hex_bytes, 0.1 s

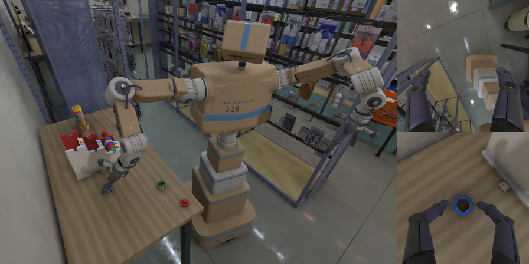R -371 735 566, -58 82 -1, -1 0 100, 55, tips 0 -36 146, 0 36 146. L 637 537 644, 0 100 0, -94 0 -35, 126, tips 0 75 146, 0 -74 147. Base. Camera 772, 3 60 80, 100 -5 0

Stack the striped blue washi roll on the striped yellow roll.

7D97FF835800800800A3080080F8008007F1800800800800800800800000800800800800800800800800800
